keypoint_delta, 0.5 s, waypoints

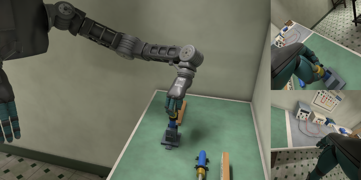R -309 347 529, 0 100 0, 53 0 -85, 96, tips 15 -12 123, 21 106 124, 4 106 125, -13 107 122. L 148 498 845, 0 100 0, 52 0 85, 18, tips 12 -29 124, 24 -61 125, 7 -62 126, -10 -40 59. Base. Camera 633, 0 43 90, 100 0 0

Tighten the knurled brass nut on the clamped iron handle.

R501500500499500499499499499 L501500498469500489528500512t509466485i497515494m498517492r499498497 B500500500
